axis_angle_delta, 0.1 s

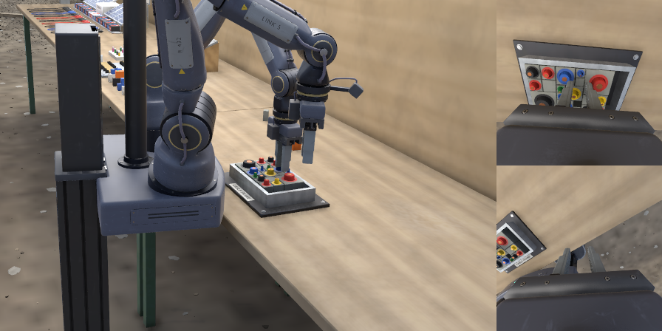R 290 -323 1082, 0 0 -100, -30 -95 0, 33. L 361 22 926, 0 0 -100, 16 -99 0, 24. Base. Camera -195 -1515 1534, 27 90 -35, 96 -27 5

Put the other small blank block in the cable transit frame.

right position: 0.0 0.0 0.0
left position: 0.2 0.6 0.8; rotation: 0.33 -0.25 0.91 0.8
base: 0.0 0.0 0.0
